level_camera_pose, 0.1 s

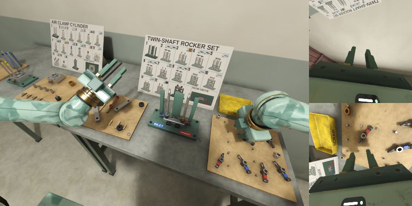R 326 447 279, 13 94 30, 4 30 -95, 34. L -121 245 402, 63 -37 68, -75 -51 43, 30. Base. Camera 523, 0 72 69, 100 0 0
R582612320513594530504530405034 L470561350563463568425449543030 B500500500

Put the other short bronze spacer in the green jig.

R596613324508598517483518403034 L470561351
